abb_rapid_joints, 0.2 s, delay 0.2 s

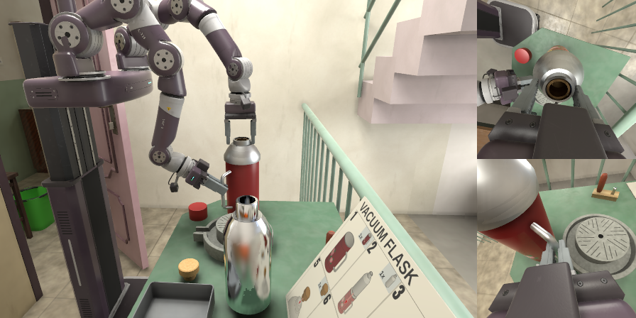R joints -7 62 74 60 0 -71 0, 423 -147 132, 81 9 -58, 12 -99 0, 11. L joints -32 60 14 67 0 40 125, 481 -76 276, -1 1 -100, 100 5 -1, 70. Torso joints 933. Base. Camera 521 -1014 539, -5 94 -33, 100 4 -2
T_ROB_R: MoveAbsJ [-6.7,62.1,74.0,60.3,0.1,-71.1,0.0], vmax, fine, tool0;
T_ROB_R: g_MoveTo 11.4;
T_ROB_L: MoveAbsJ [-32.3,59.7,14.0,66.9,-0.2,39.7,125.0], vmax, fine, tool0;
T_ROB_L: g_MoveTo 70.1;
Set_torso [933.2];
Set_base [0.0,0.0,0.0];

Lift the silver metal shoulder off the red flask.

T_ROB_R: MoveAbsJ [-7.0,62.3,73.8,60.2,0.7,-70.8,-0.3], vmax, fine, tool0;
T_ROB_R: g_MoveTo 0.0;
T_ROB_L: MoveAbsJ [-32.2,59.7,14.3,66.5,-0.3,40.0,78.2], vmax, fine, tool0;
